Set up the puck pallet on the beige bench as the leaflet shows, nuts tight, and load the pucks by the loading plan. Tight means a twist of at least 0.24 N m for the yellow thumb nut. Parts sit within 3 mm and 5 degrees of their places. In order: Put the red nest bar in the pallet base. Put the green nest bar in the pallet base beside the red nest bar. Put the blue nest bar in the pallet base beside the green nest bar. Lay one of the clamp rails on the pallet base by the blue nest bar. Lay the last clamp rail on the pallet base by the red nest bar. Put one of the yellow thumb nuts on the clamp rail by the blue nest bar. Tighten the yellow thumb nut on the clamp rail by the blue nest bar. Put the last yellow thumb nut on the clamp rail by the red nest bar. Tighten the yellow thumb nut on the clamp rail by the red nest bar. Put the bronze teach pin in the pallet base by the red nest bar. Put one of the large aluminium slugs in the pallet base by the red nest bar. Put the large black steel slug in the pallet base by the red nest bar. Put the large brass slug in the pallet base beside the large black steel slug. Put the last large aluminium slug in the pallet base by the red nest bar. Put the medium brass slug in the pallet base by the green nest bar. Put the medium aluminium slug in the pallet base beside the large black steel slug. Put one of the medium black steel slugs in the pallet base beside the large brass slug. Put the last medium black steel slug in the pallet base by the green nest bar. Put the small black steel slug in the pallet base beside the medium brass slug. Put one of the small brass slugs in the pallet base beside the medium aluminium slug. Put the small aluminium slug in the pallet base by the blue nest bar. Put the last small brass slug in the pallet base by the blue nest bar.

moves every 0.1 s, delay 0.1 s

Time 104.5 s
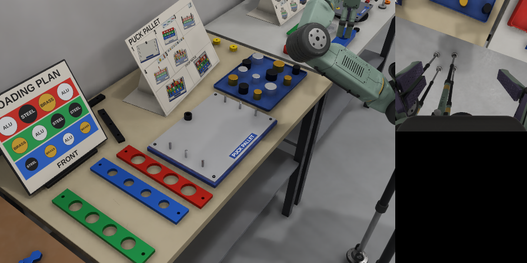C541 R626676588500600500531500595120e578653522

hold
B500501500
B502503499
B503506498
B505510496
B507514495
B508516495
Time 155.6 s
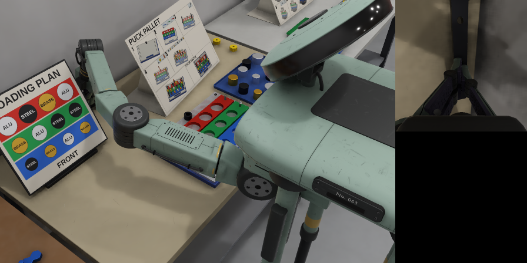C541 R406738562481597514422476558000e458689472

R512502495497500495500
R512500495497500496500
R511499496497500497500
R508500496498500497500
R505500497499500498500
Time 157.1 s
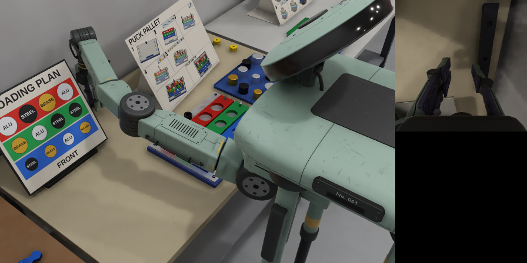C541 R413732555500600500420500560038e461685480

R490501505502499503497
R481502511505498507500
R479504514506499508500
R480505514505500507500
R486507510503500504500
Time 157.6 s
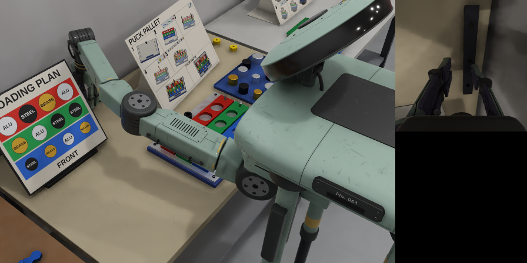C541 R404734561490599508420487558035e463686483

R493509506
R497510502
R499509501499500500500
R500509500499500499500
R500508501
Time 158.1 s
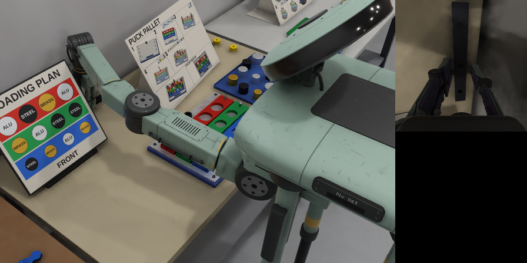C541 R403739562490599507420488558035e464688487

R499505499
R501502499
R503501498499500499500
R505501497498500497500
R507500495497500496500
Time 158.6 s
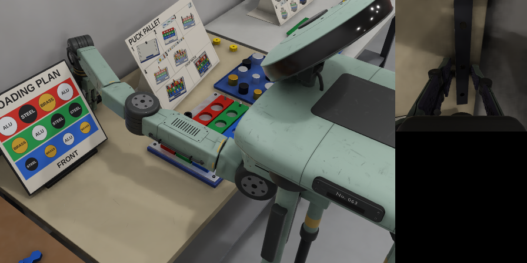C541 R404740561492600506420490559035e464689487

R509500493497500496500
R511500492497500496500
R512500491497500496500
R511500492498500496500
R509500493498500498500
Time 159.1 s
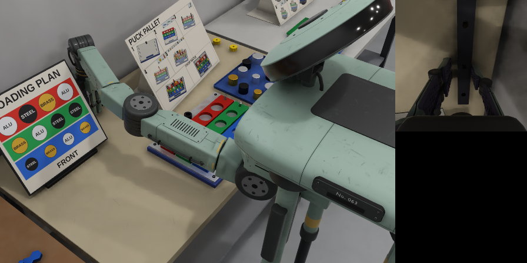C541 R409740557499600501419498559035e463689484

hold
R502500499500500499500
hold
hold
R500500500500500500465
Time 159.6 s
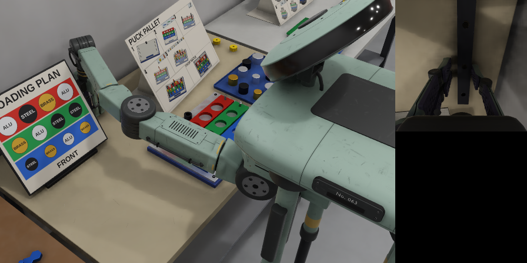C541 R411740556500600500419500559035e462689482

hold
hold
hold
hold
hold
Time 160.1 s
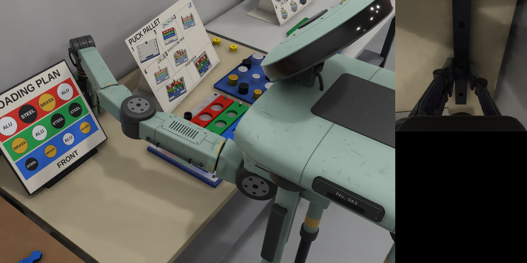C541 R411740556500600500419500559024e462689482

hold
hold
R501496500500498500500
R503488500500494500500
R505482500500487500500
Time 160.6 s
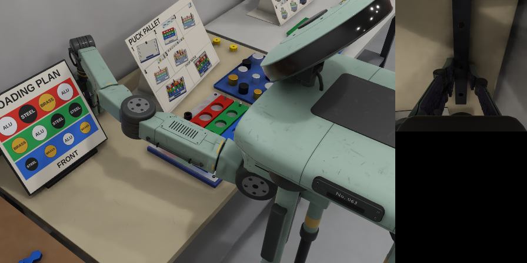C541 R411739556500600500417500556024e462688482

R509482500500479500500
R512486499500473500500
R514488499500470500500
R515489497500470500500
R518490496500469499500
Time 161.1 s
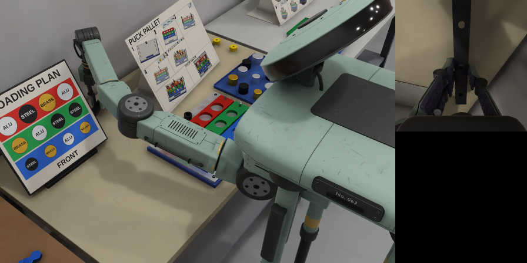C541 R419731556499600500400499504024e460684477

R520490492500469499500e493499483
R523489488500468500500e492497477
R526488483500468500500e491495474
R531488479500469499500e492494471
R536489474500471499500
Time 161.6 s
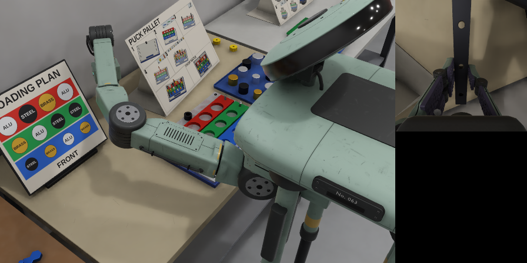C541 R431726549499600501412499452024e456682463

R541490470499474499500
R544491468499479499500
R545493468499484498500
R545495471500489498500
R547497474500492499500
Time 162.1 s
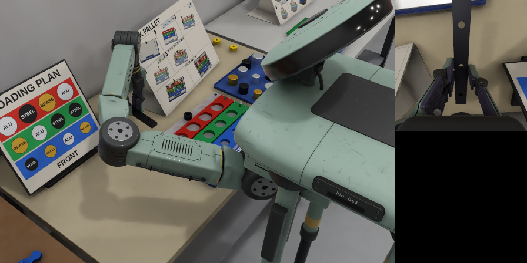C541 R454723532499600501435500424024e454679443

R550498478499494499500
R551498483
R552498490499498499500
R554498498
R555498507e502493524
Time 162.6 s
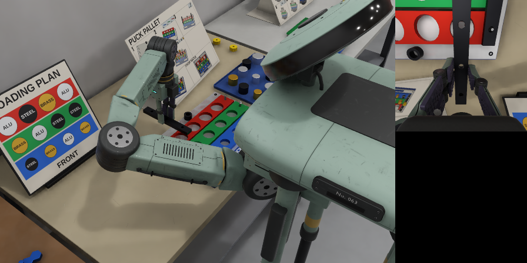C541 R482723525499600500441499420024e455675440

R551499515
R550499521
R548498525
R547498528
R545499530
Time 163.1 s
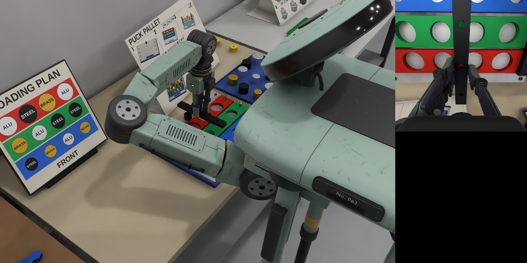C541 R511723538499600499440499420024e459669462

R545499531e517496548
R544498532
R542499531
R539500529
R531501523
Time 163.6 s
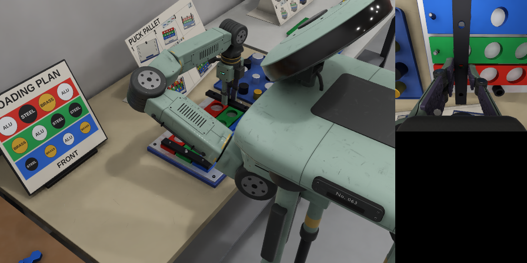C541 R532723553499600499440499420024e471666487

R523503517
R512503510
R505501504
hold
hold
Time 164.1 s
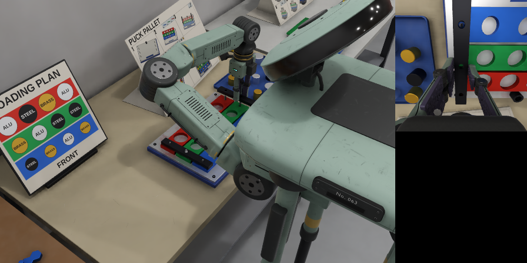C541 R538724558500600500440500420024e475667494

hold
R500504500
R500509500
R500511500
R500510500
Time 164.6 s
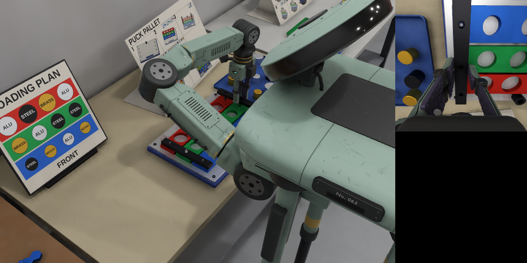C541 R538728558500600500440500420024e475668494

R500510500
R500509500
hold
R500501500
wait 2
R500502500500500500511
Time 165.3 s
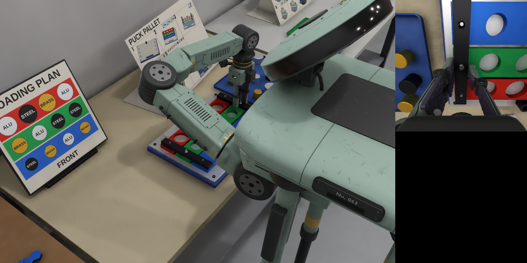C541 R538731558500600500440500420024e475670494

hold
hold
hold
hold
hold
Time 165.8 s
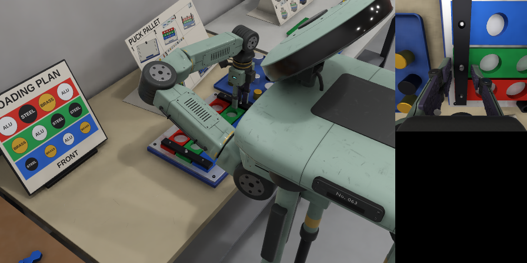C541 R538732558500600500440500420035e475670494

R500495500
R500487500
R499477499500499500514
R497468499
R493461496500496500500e500486491
